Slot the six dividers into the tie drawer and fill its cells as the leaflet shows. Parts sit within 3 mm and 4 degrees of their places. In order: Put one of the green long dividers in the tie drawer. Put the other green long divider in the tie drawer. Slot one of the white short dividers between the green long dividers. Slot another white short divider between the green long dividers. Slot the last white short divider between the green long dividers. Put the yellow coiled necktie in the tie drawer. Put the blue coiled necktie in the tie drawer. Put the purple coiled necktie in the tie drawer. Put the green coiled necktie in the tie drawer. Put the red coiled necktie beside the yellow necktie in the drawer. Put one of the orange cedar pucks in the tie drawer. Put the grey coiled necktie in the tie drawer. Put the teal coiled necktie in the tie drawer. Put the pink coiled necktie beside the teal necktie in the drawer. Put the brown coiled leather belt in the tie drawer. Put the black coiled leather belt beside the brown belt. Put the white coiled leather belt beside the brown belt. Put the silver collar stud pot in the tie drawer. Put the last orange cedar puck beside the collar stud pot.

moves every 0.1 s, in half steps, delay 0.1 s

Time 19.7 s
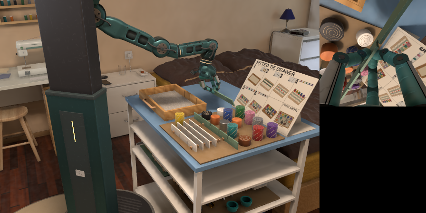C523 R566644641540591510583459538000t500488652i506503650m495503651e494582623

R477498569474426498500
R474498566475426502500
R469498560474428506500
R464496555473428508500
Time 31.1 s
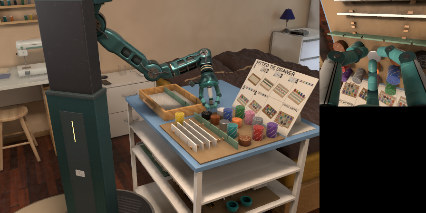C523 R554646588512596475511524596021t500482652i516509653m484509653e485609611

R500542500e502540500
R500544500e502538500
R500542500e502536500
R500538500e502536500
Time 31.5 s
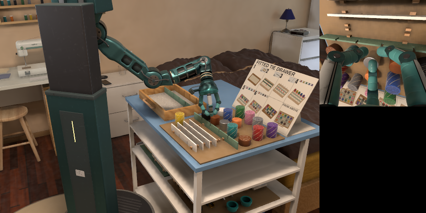C523 R554655588512596475511524596021t500482652i516509653m484509653e485618611

R500536500e504536501
R500530500e504536501
R502518500e504524501
hold
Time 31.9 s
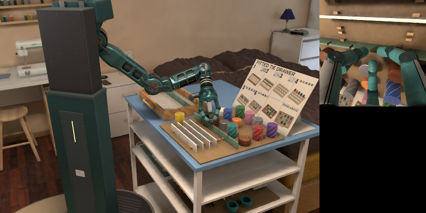C523 R554663588512596475511524596021t500482652i516509653m484509653e485626611

R500502500
hold
hold
R500506500
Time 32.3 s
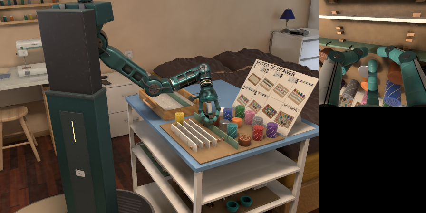C523 R554663588512596475511524596021t500482652i516509653m484509653e485628611

R500516500
R500526500500502500500
R500532500
R502530500
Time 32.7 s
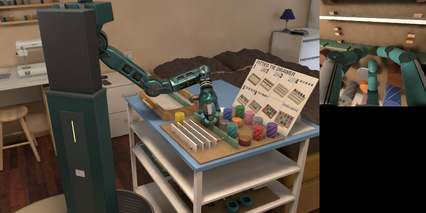C523 R554667588511596475512524596021t500482652i516509653m484509653e484628611

R502524500
R500516500
hold
hold
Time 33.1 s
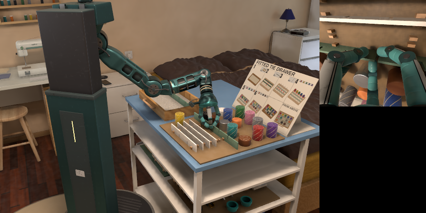C523 R554671588511596475512524596021t500482652i516509653m484509653e484628611

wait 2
Rt500502500i497498500m503499500
Rt500505500i495497500m504497500
Rm505497500
Rt500505500i495497500m505497500
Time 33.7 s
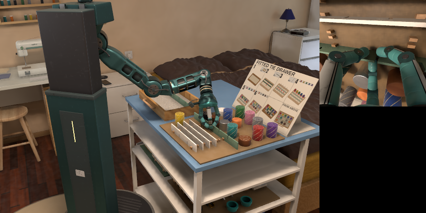C523 R554671588511596475512524596016t500484652i514508653m486508653e484629611

Rt500505500i495497500m505497500
Rt500505500i495497499m500500499
Rt500505500i494497499
Rt500506500i499499500
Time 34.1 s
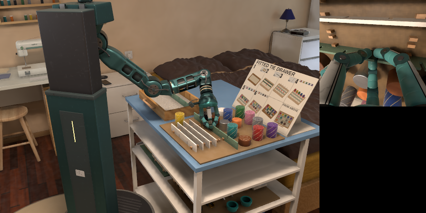C523 R554671588512596475512524596006t500490653i508505653m488507653e484629611

Rt500505497i493496496m509495496
Rt500515490i480488485m523487486
Rt500524482i469482472m533481474
Rt500527480i466480467m536479469
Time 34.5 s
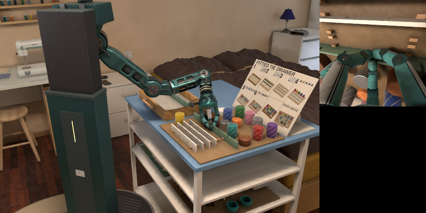C523 R554671588511596475512524596001t500493652i506503652m489506652e484629611

R500498500
R500474500
R504446501i467481468
R516418504501500496500
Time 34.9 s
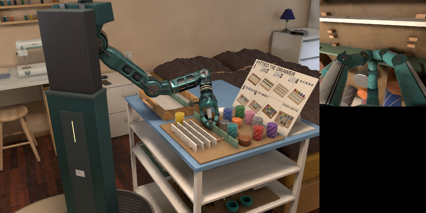C523 R554669588511596475512524596000t500494651i505503651m489506652e484628611

R532404506501502494500m535480469
R557402510500502490500
R577406514502504484500
R586410519503506478500
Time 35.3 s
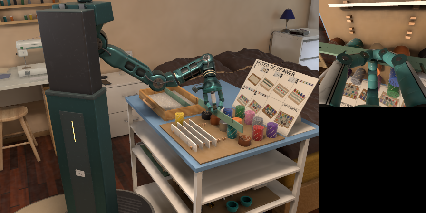C523 R561649589516596475514523596000t500494651i505503651m489506652e492619612

R588412519505506472500
R587412523507508465500
R584410527510510457500
R581410530513512454500
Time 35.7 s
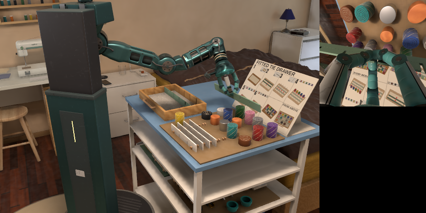C523 R580629593533591477523516596000t500494651i505503651m489506652e502599614

R576408533516514450500
R567404539521518447500
R555402546529522447500
R540412557540526452500
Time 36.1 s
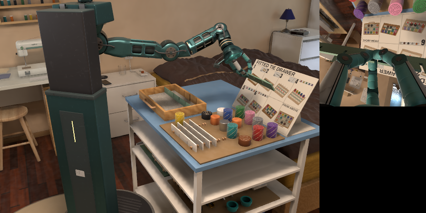C523 R597609601562577482535493593000t500494651i505503651m489506652e506584617

R523428567551532459500
R508458576559536469500
R498488578564536481500
R487512577568534492500
